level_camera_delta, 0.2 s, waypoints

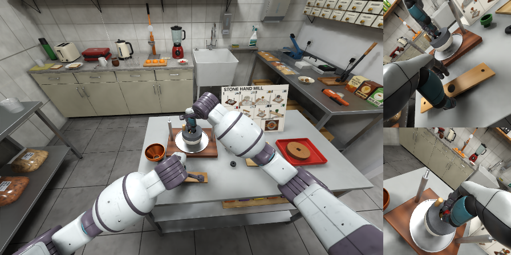R 2 552 569, 0 100 0, -28 0 96, 6, tips 21 45 153, 33 72 154, 9 72 155. L -60 633 344, -8 100 0, -1 0 -100, 74, tips 21 -10 153, 33 -105 155, 9 -105 155. Base. Head 1 44. Camera 687, 0 69 72, 100 0 0

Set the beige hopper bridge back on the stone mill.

R500508500500500500494t501518494i498492497m499490496 L500500500500500500501t500500500i500500500m500500500 B500500500
